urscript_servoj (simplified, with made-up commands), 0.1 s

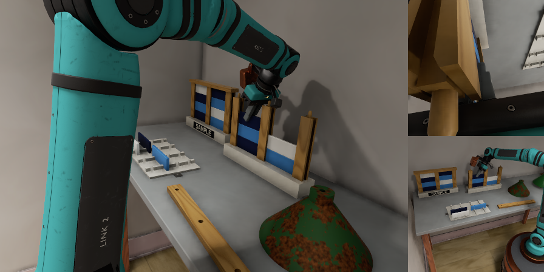R joints 1 4 98 30 68 -77, 746 94 165, 21 46 -86, -92 39 -1, 8. Base. Camera -67 -318 371, 77 57 -30, 60 -80 5
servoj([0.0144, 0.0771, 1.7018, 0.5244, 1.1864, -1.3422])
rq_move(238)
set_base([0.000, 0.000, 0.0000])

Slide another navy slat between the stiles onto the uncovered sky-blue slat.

servoj([0.0112, 0.0779, 1.7030, 0.5148, 1.1840, -1.3375])
rq_move(200)
set_base([0.000, 0.000, -0.0002])
